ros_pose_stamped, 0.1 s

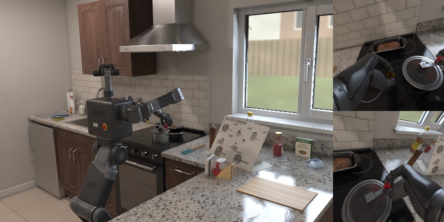R 515 -48 159, 31 25 -92, 68 -73 3, 15, tips 15 29 124, 24 58 126, 6 61 126, -10 43 56, -22 42 51. L 483 144 176, 9 -41 -91, -98 -21 0, 18, tips 15 -27 124, 24 -60 126, 6 -61 125, -11 -43 56, -22 -42 51. Base. Camera -1311 -1638 744, 74 64 -19, 65 -76 -3
right_pose: {position: {x: 0.5148, y: -0.0477, z: 0.1590}, orientation: {x: -0.910, y: -0.361, z: -0.195, w: 0.059}}
right_gripper: {position: 0.0151}
right_thumb: {thumb_x: 0.0155, thumb_y: 0.0294, thumb_z: 0.1244}
right_index: {index_x: 0.0241, index_y: 0.0577, index_z: 0.1257}
right_middle: {middle_x: 0.0062, middle_y: 0.0612, middle_z: 0.1258}
right_ring: {ring_x: -0.0100, ring_y: 0.0426, ring_z: 0.0559}
right_little: {little_x: -0.0218, little_y: 0.0419, little_z: 0.0510}
left_pose: {position: {x: 0.4826, y: 0.1444, z: 0.1758}, orientation: {x: 0.761, y: -0.613, z: 0.168, w: 0.132}}
left_gripper: {position: 0.0183}
left_thumb: {thumb_x: 0.0154, thumb_y: -0.0272, thumb_z: 0.1243}
left_index: {index_x: 0.0240, index_y: -0.0596, index_z: 0.1256}
left_middle: {middle_x: 0.0061, middle_y: -0.0615, middle_z: 0.1252}
left_ring: {ring_x: -0.0105, ring_y: -0.0433, ring_z: 0.0556}
left_little: {little_x: -0.0219, little_y: -0.0416, little_z: 0.0511}
base: {forward: 0.0000, left: 0.0000, turn_left: 0.000}

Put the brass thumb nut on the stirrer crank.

right_gripper: {position: 0.0167}
right_thumb: {thumb_x: 0.0155, thumb_y: 0.0288, thumb_z: 0.1243}
right_index: {index_x: 0.0240, index_y: 0.0583, index_z: 0.1256}
right_middle: {middle_x: 0.0065, middle_y: 0.0619, middle_z: 0.1255}
right_ring: {ring_x: -0.0102, ring_y: 0.0428, ring_z: 0.0557}
right_little: {little_x: -0.0213, little_y: 0.0414, little_z: 0.0515}
left_pose: {position: {x: 0.4826, y: 0.1445, z: 0.1759}, orientation: {x: 0.761, y: -0.613, z: 0.168, w: 0.133}}
left_gripper: {position: 0.0033}
left_thumb: {thumb_x: 0.0172, thumb_y: -0.0403, thumb_z: 0.1212}
left_index: {index_x: 0.0229, index_y: -0.0525, index_z: 0.1237}
left_middle: {middle_x: 0.0060, middle_y: -0.0562, middle_z: 0.1232}
left_ring: {ring_x: -0.0108, ring_y: -0.0437, ring_z: 0.0553}
left_little: {little_x: -0.0214, little_y: -0.0416, little_z: 0.0511}
base: {forward: -0.0001, left: 0.0000, turn_left: 0.000}
